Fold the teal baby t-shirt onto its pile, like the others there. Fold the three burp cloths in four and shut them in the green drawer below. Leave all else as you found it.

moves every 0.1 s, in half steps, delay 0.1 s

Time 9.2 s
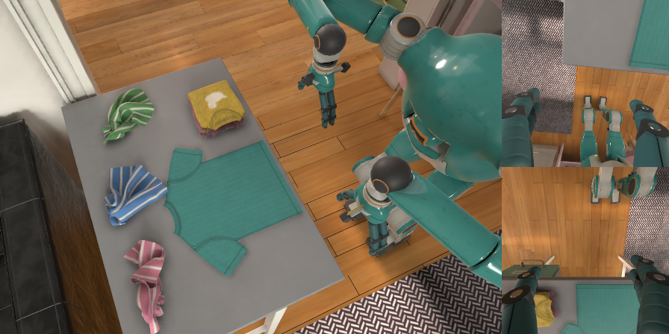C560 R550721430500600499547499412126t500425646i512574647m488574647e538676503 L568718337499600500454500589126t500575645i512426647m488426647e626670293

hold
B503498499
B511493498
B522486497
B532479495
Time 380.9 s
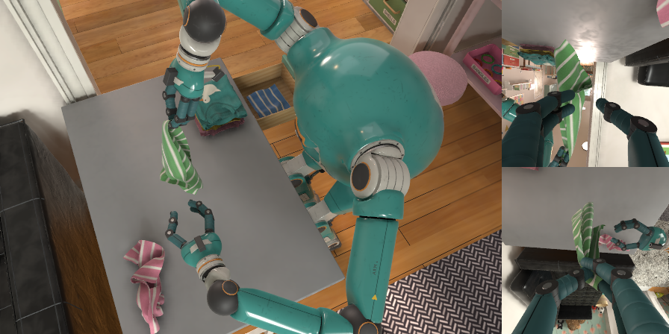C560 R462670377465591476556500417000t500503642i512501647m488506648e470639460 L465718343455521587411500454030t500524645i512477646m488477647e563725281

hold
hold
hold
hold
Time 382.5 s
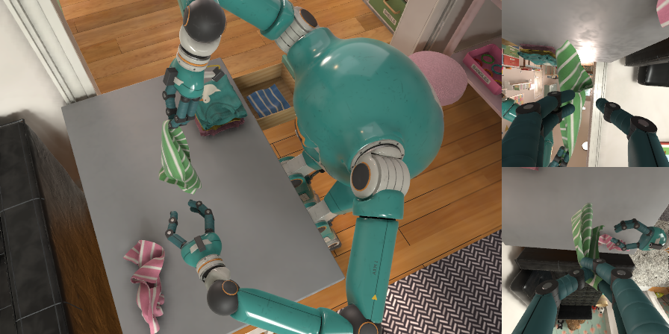C560 R462670377465591476556500417000t500503642i512501647m488506648e470639460 L465718343455521587411500454030t500524645i512477646m488477647e563725281

hold
hold
hold
hold
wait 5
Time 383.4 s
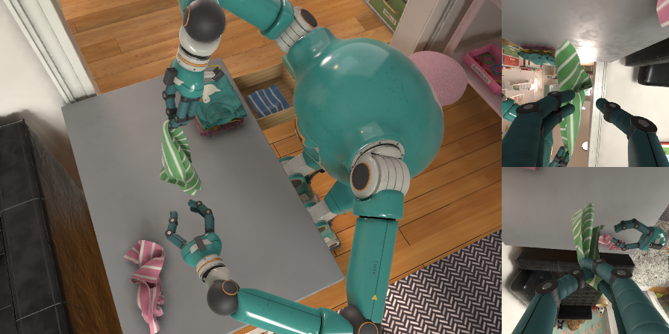C560 R462670377465591476556500417000t500503642i512501647m488506648e470639460 L465718343455521587411500454030t500524645i512477646m488477647e563725281

hold
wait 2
L505496503500498500500
L514492508500494500500
L522488512500490500500
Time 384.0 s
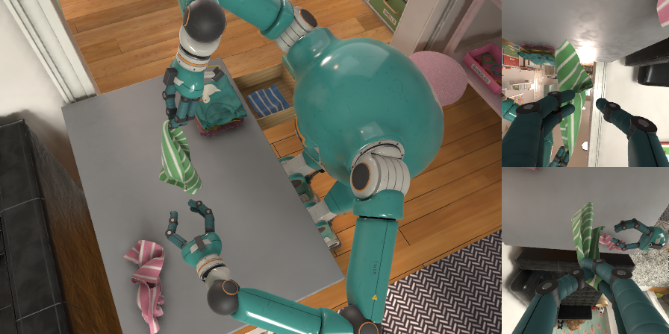C560 R462670377465591476556500417000t500503642i512501647m488506648e470639460 L466718344454521586412500453030t500524645i512477646m488477647e565724281

L525486515500486500500
L524484519500484500500
L523486521500484500500
L518488519500482500500
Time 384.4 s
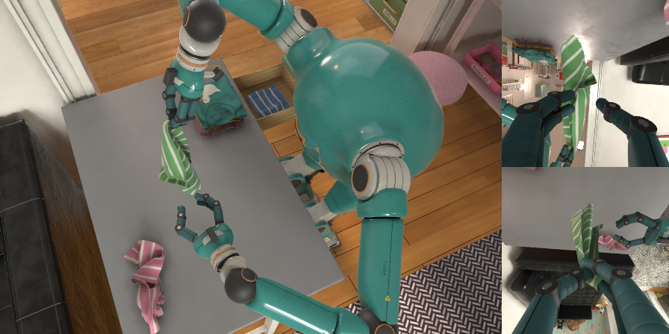C560 R462670377465591476556500417000t500503642i512501647m488506648e470639460 L471715347445521581417500444030t500524645i512477646m488477647e573720278

L511492520500482500500
L507494520500484500500
L503496521500484500500
L498498522500484500500
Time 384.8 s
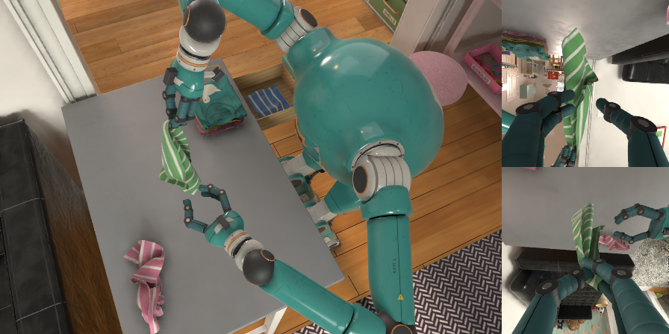C560 R462670377465591476556500417000t500503642i512501647m488506648e470639460 L473713351435521573425500434030t500524645i512477646m488477647e577710276

L496498522500486500500e490418491
L488500524500492500500
L478504527
L471508530e450486501
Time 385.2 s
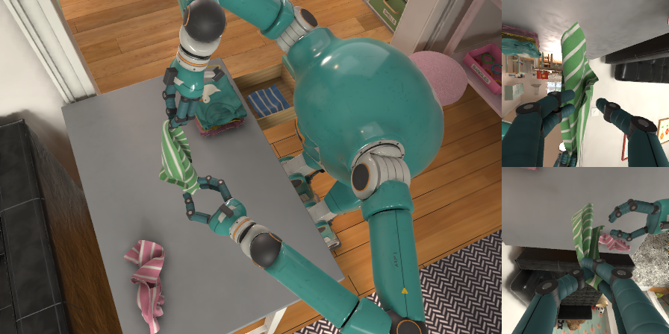C560 R462670377465591476556500417000t500503642i512502647m488506648e470639460 L471713356429521568431500428030t500524645i512477646m488477647e572697274

L471510530e451510504
L475508524
L482506514
L492504506
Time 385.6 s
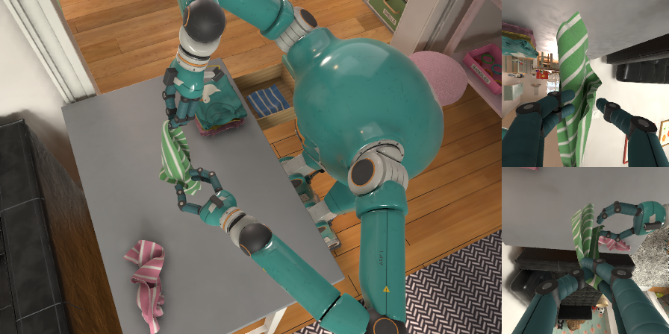C560 R462670377465591476556500417000t500503642i512502647m488506648e470639460 L465715362429520568431500428030t500524645i512477646m488477647e563701275

hold
L500500500
hold
Lt500496500i500503500m500504500
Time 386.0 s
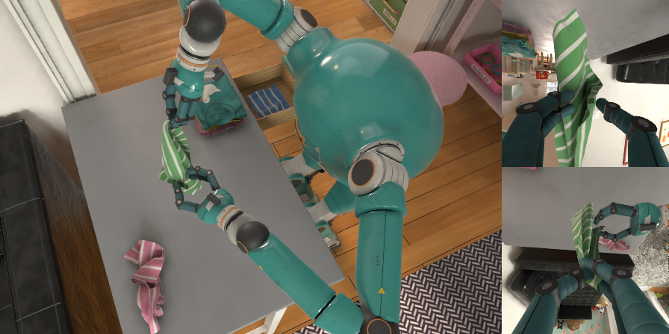C560 R462670377465591476556500417000t500503642i512502647m488506648e470639460 L464715362429521567431500428030t500524645i512477646m488477647e563702276

Lt500495500i500504500m500505500
L498498499t500495500i500504500m500505500
Lt500495500i500504500m500505500
L496500499t500495500i500504500m500505500
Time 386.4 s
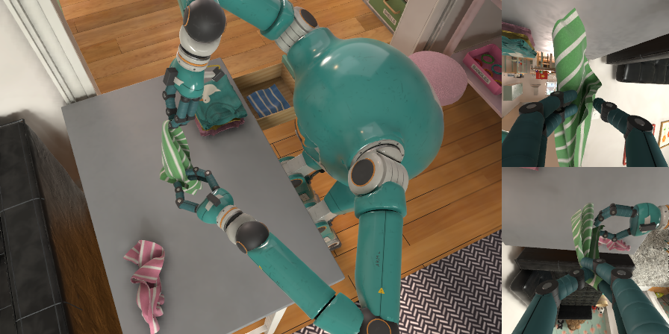C560 R462670377465591476556500417000t500503642i512502647m488506648e470639460 L464715362429521567431500428019t500518645i512481646m488483647e563702276

Lt500495500i500504500m500505500
L499500498t500495500i500504500m500505500
Lt500495500i500504500m500505500
Lt500495500i500504500m500505500
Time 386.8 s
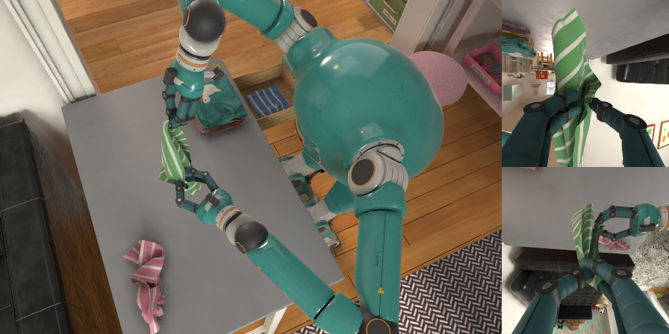C560 R462670377465591476556500417000t500503642i512502647m488506648e470639460 L464715362429521567431500428008t500512645i512486646m488489647e563701276

Lt500495500i500504500m500505500
Lt500495500i500504500m500505500
Lt500495500i500504500m500505500
Lt500495500i500505500m500505500
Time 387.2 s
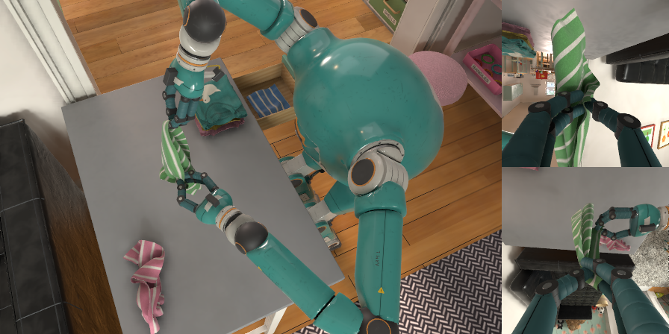C560 R462670377465591476556500417000t500503642i512502647m488506648e470639460 L464715362429521567431500428000t500506646i512491646m488494647e563701276

Lt500495500i500505500m500506500
Li500505500m500506499
Lt500498499i500506500
Li500507499m500505498
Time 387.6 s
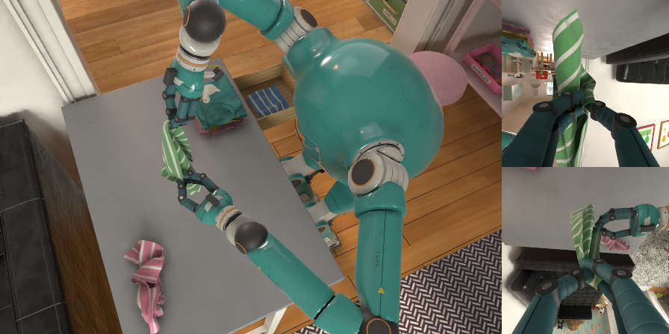C560 R462670377465591476556500417000t500503642i512502647m488506648e470639460 L464715362429521567431500428000t500506647i512493648m488495649e563701276

Lt500490496i500506497m500509496
R502502501500496500500 L503498497499502498500t500480490i500512493m500516492
R501502502501492498500 L508496494493502494500t500472484i500518489m500522488
R503504505503484497500 L514494485488504491500t500472482i500520489m500523487
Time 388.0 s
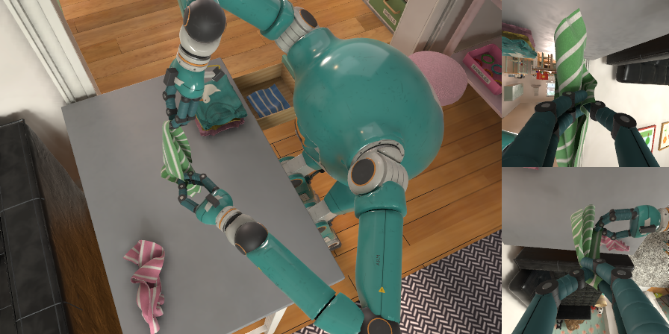C560 R462670377466591476559500419000t500503642i512501647m488506648e470640461 L464715361430524568430499428000t500504646i512495647m488496648e563698275

R502508507505476497500 L520492480483506485500
R506510508505472497500 L525488478480508482500
R508512510505470497500 L528486480478510482500t500474483e515460500
R508514510507470496500 L530488481478510480500
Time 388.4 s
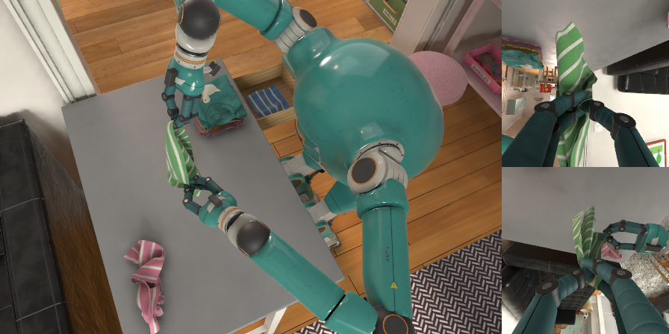C560 R464672379473592473573501432000t500503642i512501647m488506648e467642464 L470713356438541567427498432000t500503646i512495647m488496648e567689275

R507514512507470496500 L529488483478510480500
R511518513507468496500 L529488485478510480500
R511516513505468495500 L528486487478510482500
R511516513505470495500 L528486489476508481500
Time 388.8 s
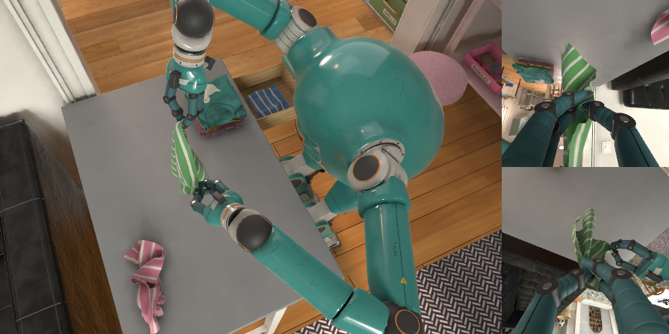C560 R466675381482594472587502451000t500503642i512501647m488506648e465646466 L476710353449559563422499438000t500503646i512495647m488496648e567684275

R513516514505470495500 L527486493477508479500
R512518516507468496500 L526486496476510481500
R512520516507468496500 L526486496475510483500
R512518516507470498500 L527486499475508485500
